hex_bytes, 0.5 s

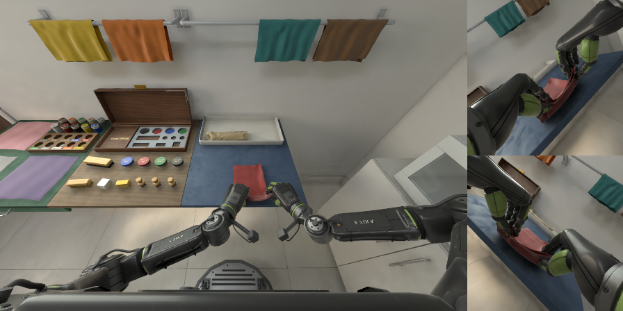R 148 586 302, -24 86 46, -33 -52 79, 1, tips 16 39 123, 21 54 125, 4 55 124, -12 51 122, -28 53 109. L 47 586 297, 23 86 45, -35 50 -79, 0, tips 15 -38 126, 23 -50 126, 3 -50 126, -13 -47 122, -27 -49 109. Base. Head 0 49. Camera 1435, 0 75 66, 100 0 0

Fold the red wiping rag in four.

7B59767B6A7D8DF891FFF80080080080080080080080080080080080080080080077369B7A05938DB74AFFF800800800800800800800800800800800800800800800800800800800800
